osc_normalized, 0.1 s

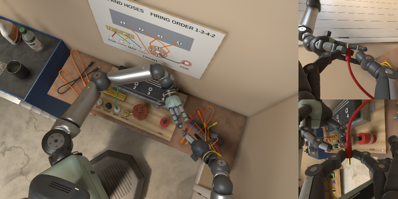R 583 -11 275, -3 82 -58, 38 -52 -76, 7, tips 0 -12 145, 23 78 145, 0 13 146, -23 77 145. L 581 42 276, -27 -95 -17, 8 15 -99, 26, tips 0 23 145, 23 -100 131, 0 -21 147, -23 -101 131. Base. Camera 359 -40 1309, 15 25 -96, 85 -53 0

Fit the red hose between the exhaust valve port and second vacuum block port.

[0.000, 0.000, 0.000, 0.000, 0.000, 0.000, 1.00, 0.000, 0.000, 0.000, 0.000, 0.000, 0.000, 0.000, 0.000, 0.000, 0.000, 0.000, 0.000, 0.022, -0.049, -0.007, -0.019, 0.035, 0.025, 0.60, 0.000, 0.000, 0.000, 0.000, 0.000, 0.000, 0.000, 0.000, 0.000, 0.000, 0.000, 0.000, 0.000, 0.000, 0.000]
